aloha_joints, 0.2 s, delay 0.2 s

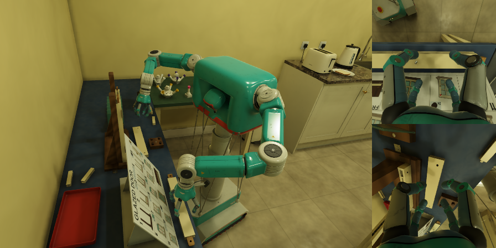R joints 46 78 -53 127 69 -68 -69, 410 -300 888, 28 15 -95, -64 76 -7, 44, tips 0 -29 123, 29 0 123, 0 28 123, -29 0 123. L joints 60 56 -65 84 79 -81 -24, 510 329 824, -1 0 -100, -47 88 0, 79, tips 0 47 123, 47 0 123, 0 -46 123, -46 0 123. Torso joints 434. Base. Camera 860 772 1585, -50 -67 -55, -83 55 7
[1.043, 0.983, -1.128, 1.466, 1.383, -1.406, -0.410, 0.63, 0.000, 0.047, 0.123, 0.047, 0.000, 0.123, 0.000, -0.046, 0.123, -0.046, 0.000, 0.123, 0.794, 1.356, -0.920, 2.222, 1.208, -1.190, -1.213, 0.35, 0.000, -0.029, 0.123, 0.029, 0.000, 0.123, 0.000, 0.028, 0.123, -0.029, 0.000, 0.123, 0.434, 0.000, 0.000, 0.000]

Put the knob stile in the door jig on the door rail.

[0.999, 0.930, -1.148, 1.394, 1.342, -1.346, -0.446, 0.63, 0.000, 0.046, 0.123, 0.047, 0.000, 0.123, 0.000, -0.046, 0.123, -0.046, 0.000, 0.123, 0.794, 1.356, -0.920, 2.222, 1.207, -1.190, -1.212, 0.35, 0.000, -0.029, 0.123, 0.029, 0.000, 0.123, 0.000, 0.028, 0.123, -0.029, 0.000, 0.123, 0.434, 0.000, 0.000, 0.000]
